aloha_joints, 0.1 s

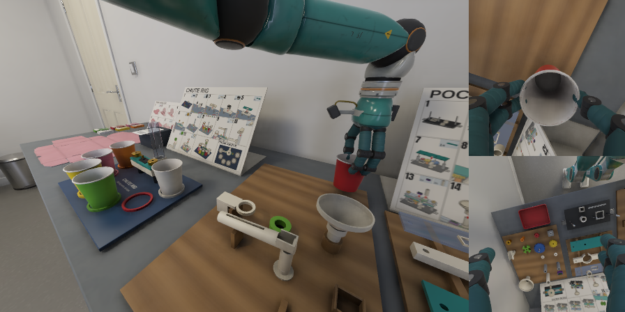R joints 99 104 -54 124 125 -107 -39, 285 -332 370, 0 0 -100, 0 100 0, 126, tips 0 -75 146, 12 74 147, -12 74 147. L joints 92 27 -75 44 -91 84 65, 614 109 102, 1 0 -100, 87 49 1, 57, tips 0 41 146, 12 -33 146, -12 -33 147. Torso joints 479. Base. Head 46 24. Camera 173 66 268, 64 66 -41, 72 -70 0
[1.598, 0.470, -1.305, 0.772, -1.595, 1.471, 1.136, 0.45, 0.000, 0.041, 0.146, 0.012, -0.033, 0.146, -0.012, -0.033, 0.147, 1.736, 1.810, -0.951, 2.171, 2.175, -1.861, -0.677, 1.00, 0.000, -0.075, 0.146, 0.012, 0.074, 0.147, -0.012, 0.074, 0.147, 0.479, 0.000, 0.000, 0.000, 0.800, 0.419]

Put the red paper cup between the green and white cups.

[1.650, 0.532, -1.286, 0.856, -1.568, 1.539, 1.171, 0.43, 0.000, 0.040, 0.146, 0.012, -0.032, 0.146, -0.012, -0.032, 0.147, 1.736, 1.809, -0.951, 2.172, 2.175, -1.860, -0.676, 1.00, 0.000, -0.075, 0.146, 0.012, 0.074, 0.147, -0.012, 0.074, 0.147, 0.480, 0.000, 0.000, 0.000, 0.800, 0.419]
